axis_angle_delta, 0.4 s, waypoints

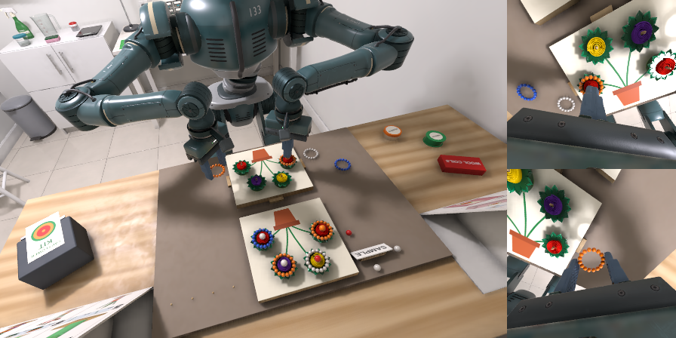R 411 -142 97, 0 1 -100, 70 -72 0, 48. L 401 67 84, 1 0 -100, -61 -79 -1, 0. Base. Camera 875 -102 568, -67 9 -74, 23 97 -9

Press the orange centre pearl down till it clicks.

right position: 2.0 5.4 1.8; rotation: -0.01 -0.01 -1.00 10.8; gripper: 4.0
left position: -0.1 0.4 0.5; rotation: 0.20 0.59 -0.78 1.1; gripper: 4.0
base: 0.0 0.0 0.0
